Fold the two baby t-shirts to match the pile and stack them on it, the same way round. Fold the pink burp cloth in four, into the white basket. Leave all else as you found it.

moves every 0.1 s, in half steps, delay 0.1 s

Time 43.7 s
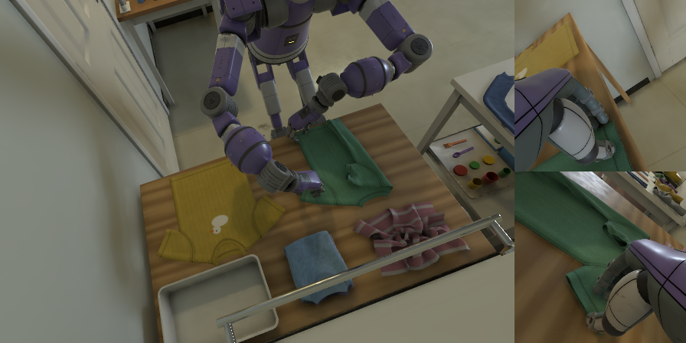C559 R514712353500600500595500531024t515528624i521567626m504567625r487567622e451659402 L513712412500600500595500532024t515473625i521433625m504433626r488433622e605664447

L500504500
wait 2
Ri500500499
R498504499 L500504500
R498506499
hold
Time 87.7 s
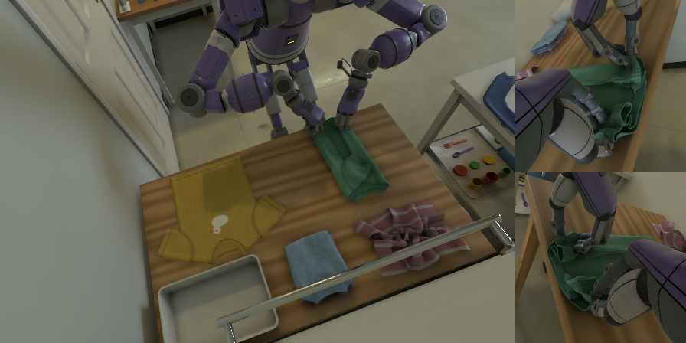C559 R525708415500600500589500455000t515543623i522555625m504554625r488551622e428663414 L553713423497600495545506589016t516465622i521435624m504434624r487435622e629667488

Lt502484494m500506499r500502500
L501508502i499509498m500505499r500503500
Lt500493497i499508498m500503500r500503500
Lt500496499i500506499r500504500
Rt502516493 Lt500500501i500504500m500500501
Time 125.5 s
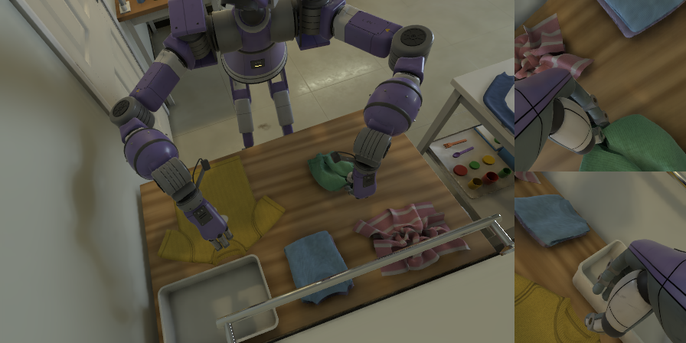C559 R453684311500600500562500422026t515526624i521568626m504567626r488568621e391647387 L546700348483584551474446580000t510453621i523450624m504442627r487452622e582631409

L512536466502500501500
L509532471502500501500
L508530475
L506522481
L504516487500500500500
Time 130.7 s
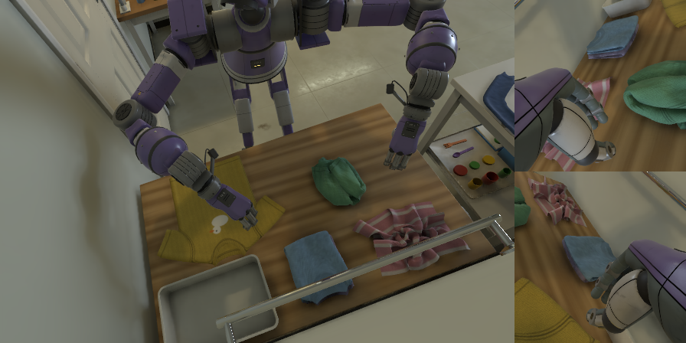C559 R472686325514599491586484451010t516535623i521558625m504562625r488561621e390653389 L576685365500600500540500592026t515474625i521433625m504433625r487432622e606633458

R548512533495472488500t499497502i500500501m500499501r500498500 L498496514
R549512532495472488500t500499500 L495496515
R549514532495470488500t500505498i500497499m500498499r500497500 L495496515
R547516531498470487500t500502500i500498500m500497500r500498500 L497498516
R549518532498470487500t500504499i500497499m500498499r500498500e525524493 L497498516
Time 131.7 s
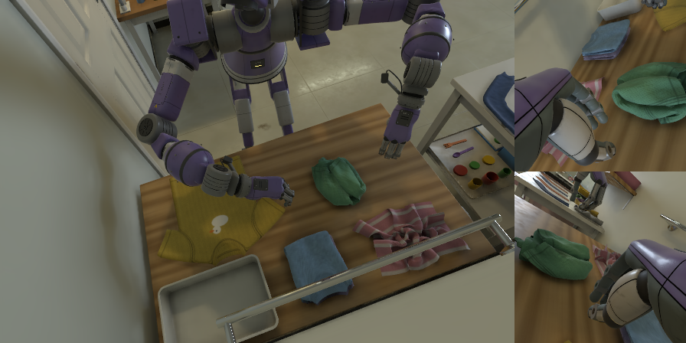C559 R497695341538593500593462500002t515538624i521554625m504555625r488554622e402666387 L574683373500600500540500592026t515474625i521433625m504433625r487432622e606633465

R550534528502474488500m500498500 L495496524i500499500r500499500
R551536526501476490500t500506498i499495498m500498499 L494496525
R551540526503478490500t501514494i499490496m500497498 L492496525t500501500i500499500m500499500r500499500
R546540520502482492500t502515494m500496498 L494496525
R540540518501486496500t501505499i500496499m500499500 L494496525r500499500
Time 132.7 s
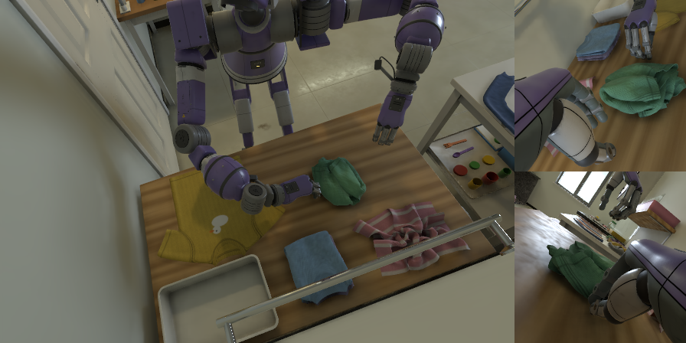C559 R518711353547587516582450527000t515542624i522551626m504551625r488551621e425677387 L572681384500600500540500592029t515475625i521431625m504431625r487430622e605634476

L498500499
R500500500
R506500502
R511500503
R519500506
R523500507
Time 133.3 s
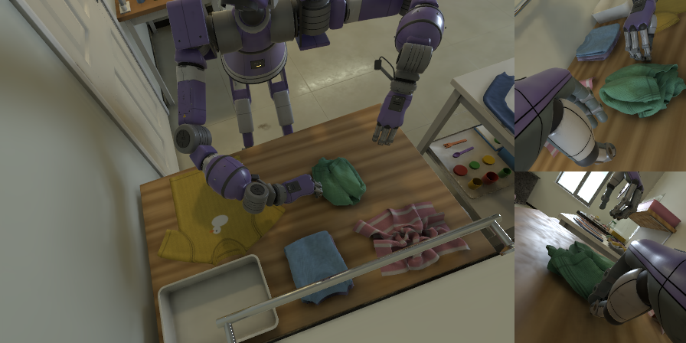C559 R520712353547587516582450527000t515542624i522551626m504551625r488551621e426677387 L571681384500600500540500592029t515475625i521431625m504431625r487430622e605634475

R531500509
R534498510t501507498i499494498r500496500
R536498511t502515495i498489496m500497499
R536500511t503521491i498486494m500495497
R536500511
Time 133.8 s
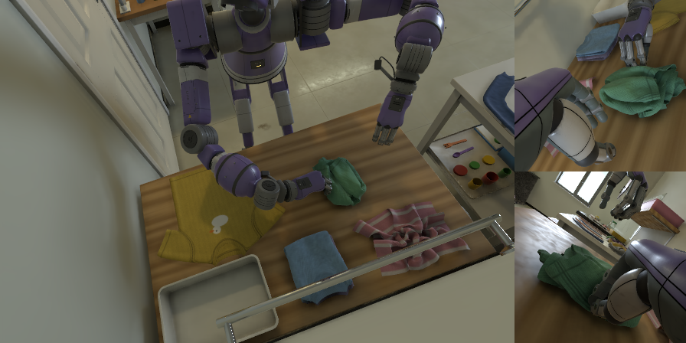C559 R529711356547587516582450527000t514544623i521551626m504550625r488548622e433678387 L571681384500600500540500592029t515475625i521431625m504431625r487430622e606634475

R536500511
R536500511
R534500512
R536500513
R536500511e523492499
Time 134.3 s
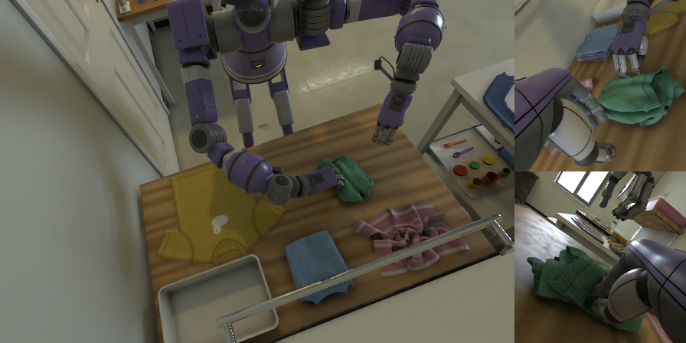C559 R539711359547587516582450527000t514545623i521550626m504550624r488547621e440678387 L571681384500600500540500592029t515475625i521431625m504431625r487430622e605634475

R536500511
R534500510
R536500511
R534498510
R533500510
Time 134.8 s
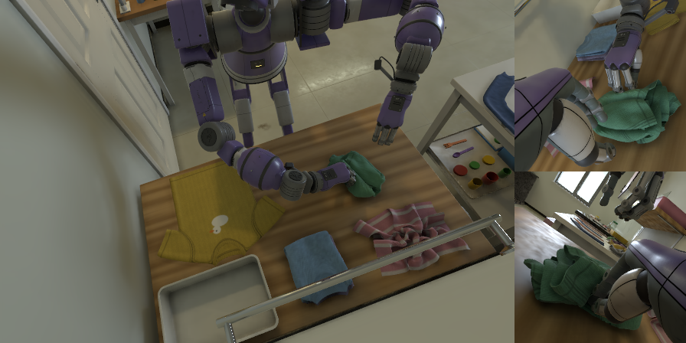C559 R548711362547587516582450527000t514545623i521550626m504550624r488547621e447676387 L571681384500600500540500592029t515475625i521431625m504431625r487430622e605634475

R528500511
R521500506
R513500504e507492496
R508500502e501492496
hold
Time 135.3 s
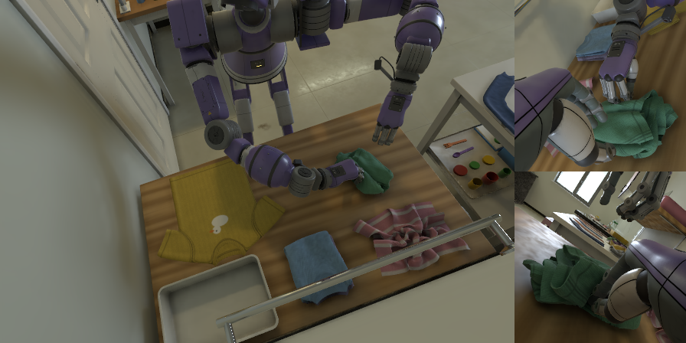C559 R553711364547587516582450527000t514545623i521550626m504550624r488547621e451675388 L571681384500600500540500592029t515475625i521431625m504431625r487430622e606634475

hold
hold
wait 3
R490496499
R478492496499502502500t504518492m501496498
R462486493499504504500t503512495i499491496m501498499r500502500
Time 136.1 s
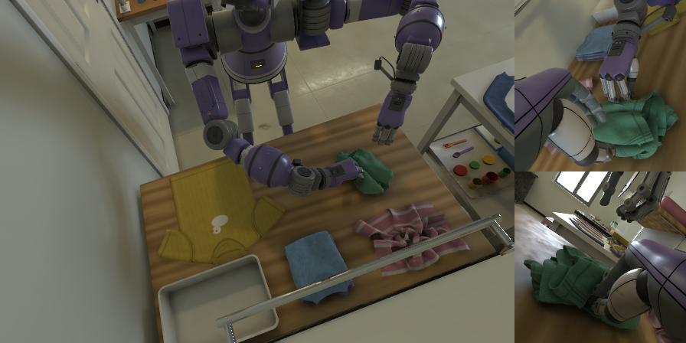C559 R552711364547587516582450527000t514545623i521550626m504550624r488547621e450675387 L571681384500600500540500592029t515475625i521431625m504431625r487430622e605634475

R454480492498506506500t502502499i499499499m500502500r500505500
R447474490498510508500t501492501i500509501m500507501r500511501
R445468488497514510500t501494501i500504500m500504501r500506500
R445460490498518512500t501491501i500507500m500507501r500507500e427466480
R447456490498524512500t500496501i500502499m500503500r500503500e427454480
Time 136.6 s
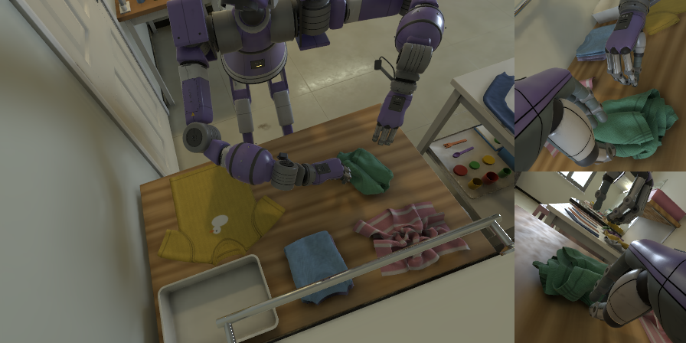C559 R537703361541591508589458518003t515538624i521557626m504556625r488556622e431671383 L571681384500600500540500592029t515475625i521431625m504431625r487430622e605634475

R447456490498528514500t500495501i500504500m500505500r500505500
R448460491500528515500t500498500i500502500m500502500
R447466488502528515500t500496500i500503500m500503500r500504500
R445470488502528515500t500498500i500501500r500501500
R443472489502526513500t500497500i500503500m500503500r500503500
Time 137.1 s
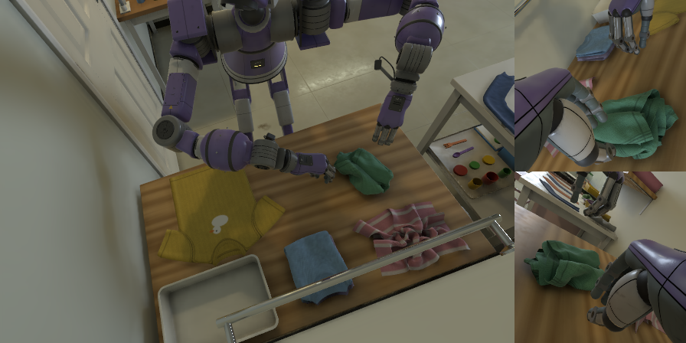C559 R523693357530595498595470495014t515532624i521561625m504561625r488562622e415658379 L571681384500600500540500592029t515475625i521431625m504431625r487430622e605634475

R441474488502526513500r500502500
R441478488504526514500t500497500i500503500m500503500r500503500
R441480486504524514500
R443484487503522511500t500497500i500503500m500503500r500502500e462472507
R449488489503520509500r500502500
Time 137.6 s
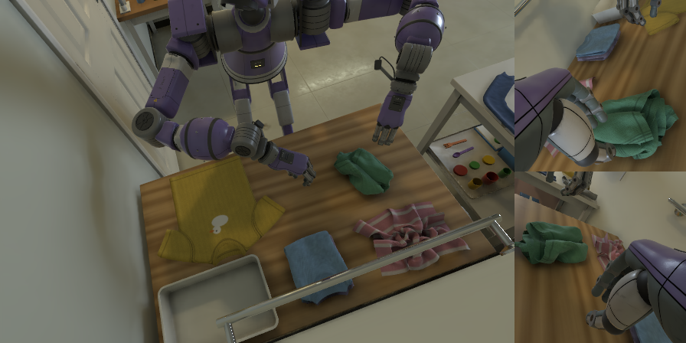C559 R507687354518598495594481472021t515529625i521565626m504565625r488565622e403651381 L571681384500600500540500592029t515475625i521431625m504431625r487430622e605634475

R461492492504516507500
R475494494502512507500
R487498496
hold
hold
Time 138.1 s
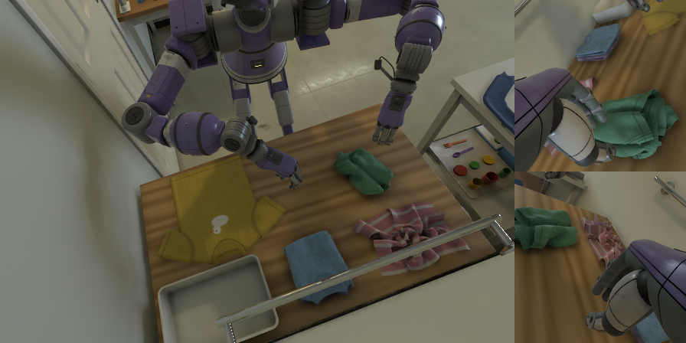C559 R500686352513599495592486463024t515528624i521566626m504566625r488567622e400649382 L571681384500600500540500592029t515475625i521431625m504431625r487430622e605634475

hold
B496501498
B484501494
B468501487
B454502481
B447503478
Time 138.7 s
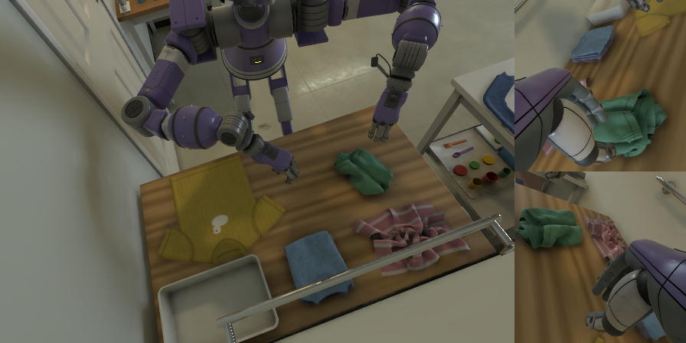C559 R496687360513599495591486461024t515528624i521566626m504566625r488567622e397649390 L568682389500600501543499590029t515475625i521431625m504431625r487430622e605634479

B448503478
B456502481
B468502486
B485501494
hold
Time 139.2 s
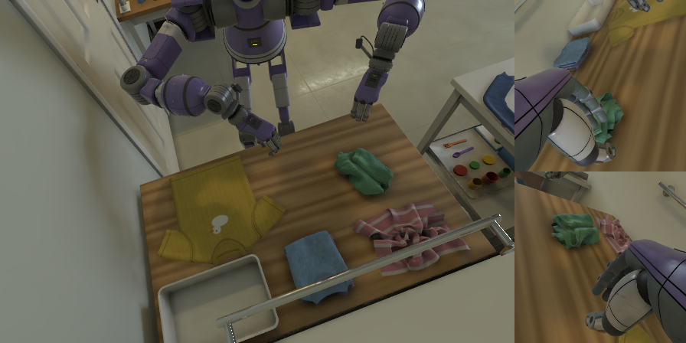C559 R486686384512599493588486455024t515528624i521566626m504566625r488567622e389649422 L560681408500600500549500587029t515475625i521431625m504431625r487430622e602634496

hold
hold
hold
hold
hold
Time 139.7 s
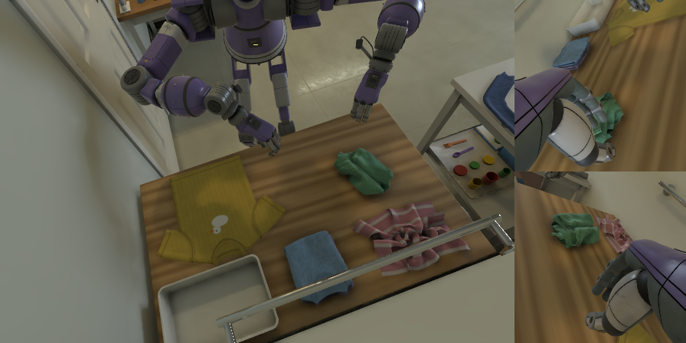C559 R486686382512599494588486455024t515528624i521566626m504566625r488567622e389649421 L560681407500600500548500587029t515475625i521431625m504431625r487430622e603634495

hold
B494503497
B481510491
B468517486
B461521483
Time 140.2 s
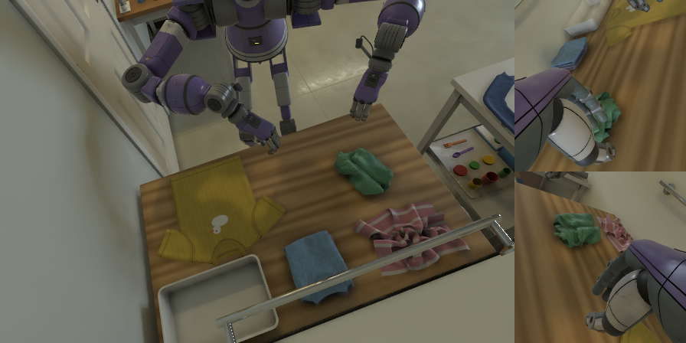C559 R486687386512599494588486454024t515528624i521566626m504566625r488567622e389649425 L560682409500600501550499587029t515475625i521431625m504431625r487430622e604634497

B465519485
B477513490
hold
hold
hold
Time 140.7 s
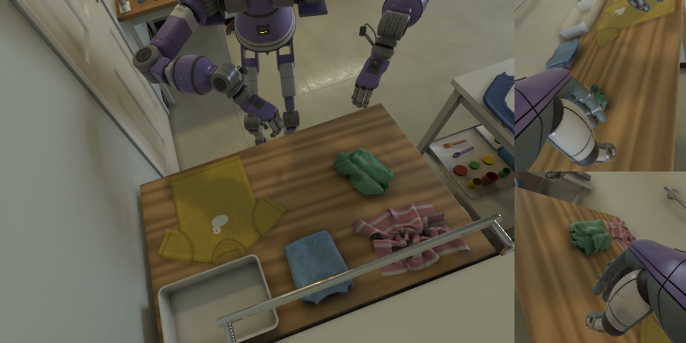C559 R488686400512599493586486451024t515528624i521566626m504566625r488567622e393649444 L563681421500600500553500585029t515475625i521431625m504431625r487430622e610634506

hold
hold
hold
hold
R491500489 L490500491500498500500
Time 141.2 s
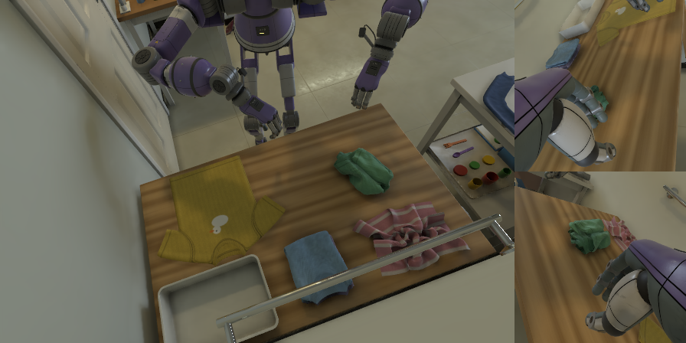C559 R488686399512599493586486451024t515528624i521566626m504566625r488567622e393649443 L563681420500600500553500585029t515475625i521431625m504431625r487430622e610634506

R484500478501502502500t500499500 L478500483
R471500464503504503500 L465500471500496500500
R461500455503506505500i500501500m500501500r500501500 L455502463500494500500
R451500448503506505500 L442502457500492500500
R445502446505508506500r500501500 L434504455500492500500
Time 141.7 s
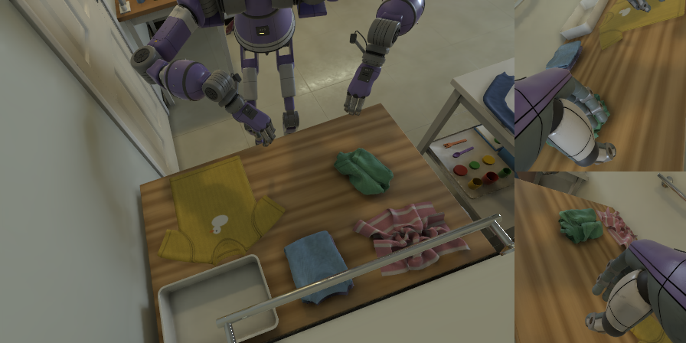C559 R481686391509599494585489448025t515527624i521567626m504567625r488567622e392648443 L555682413500600500550500587029t515475625i521431625m504431625r487430622e609633497

R441502447505508506500 L430504456498492499500
R442502451503508505500t501499500 L431506460498492499500m500501500r500501500
R441502455503508505500 L428506462500492500500
R440504457503508505500t500499500i500501500m500501500r500501500 L427506463500492500500e463494422
R441504461503510505500 L429506466498492499500e463492430
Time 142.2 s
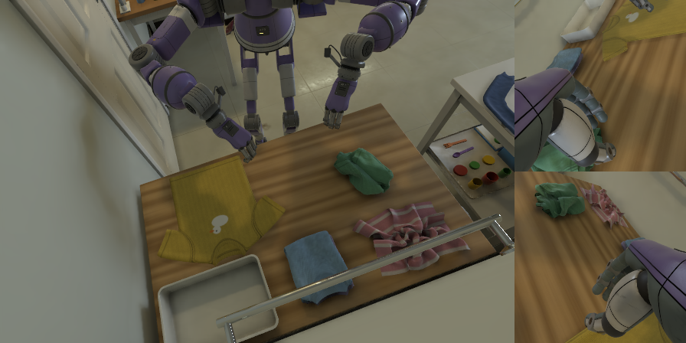C559 R466687378504600498581495442026t515526624i521567626m504567625r488568622e391646444 L536683402500600501543499590029t515475625i521431625m504432625r487431622e603633476

R440502465503510505500 L428506470498492501500e460496433
R442504470501510504500 L429508472499494502500
R442506472501510502500t500499500 L428508474500494500500t500499500i500501500
R441504474501508502500e489492507 L428508474498492499500
R440506476501508502500 L426510475498492499500
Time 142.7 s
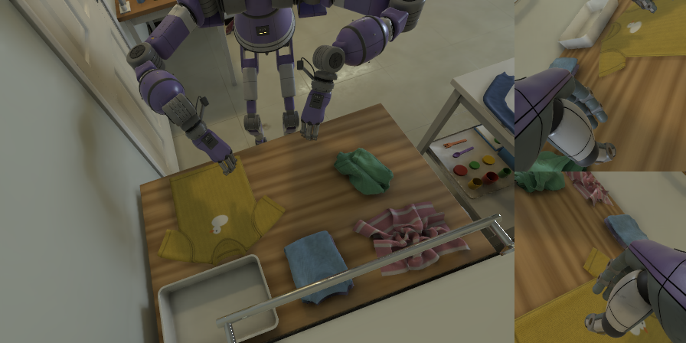C559 R448688368501600500575499434028t515525624i521568626m504568625r488569622e389645445 L515685393500600500536500593028t515475625i521432625m504432625r487431622e589633455

R439504480502510501500 L428508476500494500500
R438504483500512500500 L427508480500494500500e442500451
R438506492500510500500 L425510486500494500500e439500454
R433506501499512502500 L421510493498494499500e432504454
R431510508499512502500 L418514500e434508461
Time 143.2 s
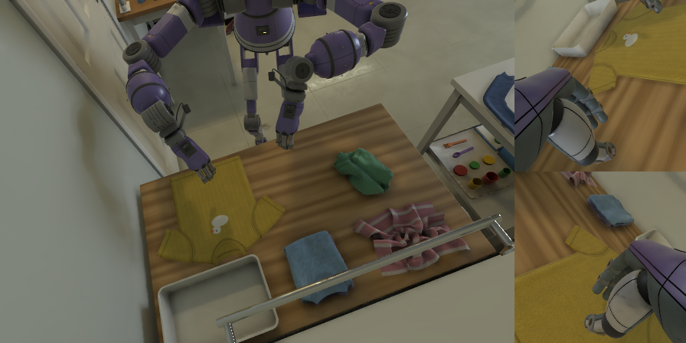C559 R433689365500600500570500428028t515525624i521568626m504568625r488569622e386645447 L498687388500600501531499595027t515474625i521432625m504432625r487431622e576634443

R433508513500512500500 L420512503498496499500e431508465
R432508519500512500500 L417514506499494502500e428510468
R433514521500512500500 L420518509500494500500e429512472
R434512518500512500500 L420516509500494500500e428510476
R440518517500510500500 L424522508500496500500e431512481
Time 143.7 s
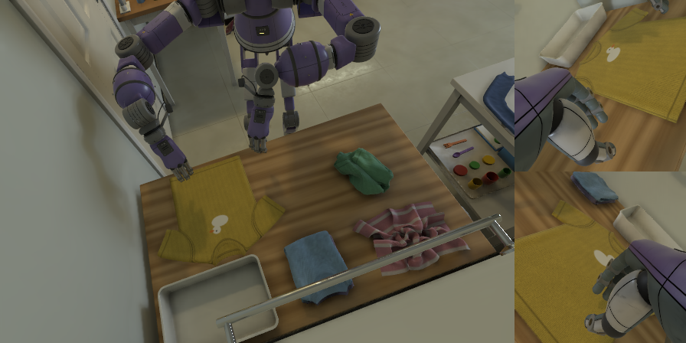C559 R413693369500600500560500420028t515525624i521568626m504568625r488569622e376645457 L474692390500600500526499597027t515474625i521432625m504432625r487431622e554637433

R444518512500508500500 L427526505499496502500
R452524508500508500500 L432528503498494499500
R461534505500508500500 L444534500498494499500
R468538503 L452538498500496500500
R477532501500504500500 L465532498499496502500
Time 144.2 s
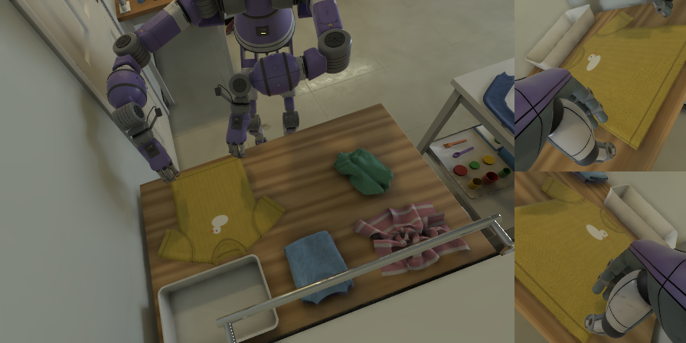C559 R402699371500600500555500416028t515525624i521568626m504568625r488569622e373647462 L458699390500600500522500598027t515474625i521432625m504432625r487431622e539641430

R485524500 L475524499
R494512500 L488512498
R498504499
hold
hold
R500504500 L500504500
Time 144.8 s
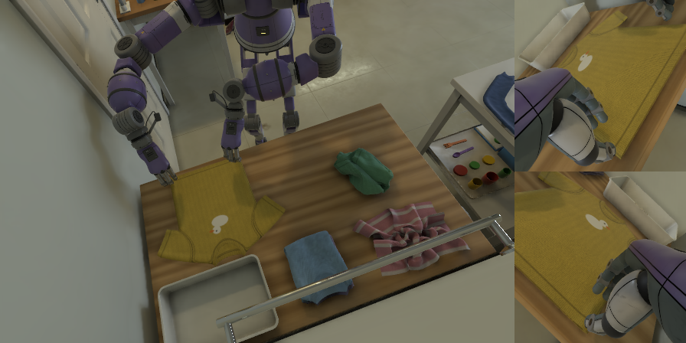C559 R399703371500600500553500415028t515525624i521568626m504568625r488569622e373649463 L454703389500600500520500598027t515474625i521432625m504432625r487431622e533645430

R500508500 L500508500
R498512499 L499512502
R496516499 L499516502
R494520498 L498520501
R494524498 L498524501e493506502
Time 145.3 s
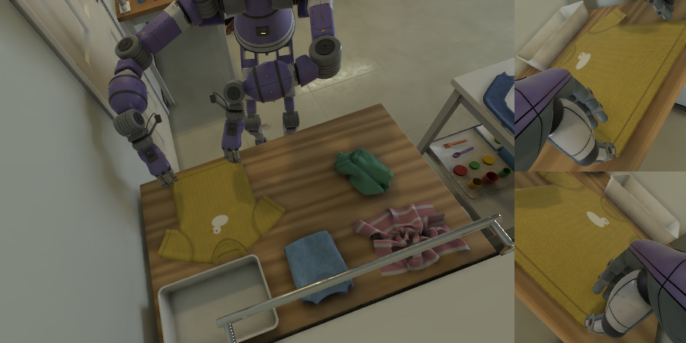C559 R399706371500600500554500416028t515525624i521568626m504568625r488569622e373650463 L454706390500600500520500598027t515474625i521432625m504432625r487431622e533646430

R496522499 L499522502
R498518499 L500518500
R498514499 L500514500
R497510497 L500510500
hold
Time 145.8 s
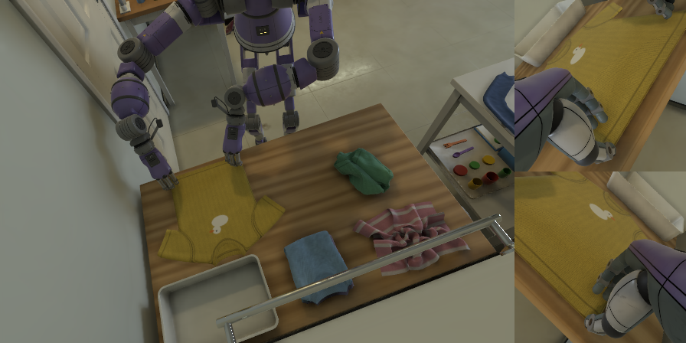C559 R398711371500600500554500416028t515525624i521568626m504568625r488569622e374652462 L454711390500600500520500598027t515474625i521432625m504432625r487431622e532648431

hold
L500500500
R499500502
hold
hold
R500502500 L500502500
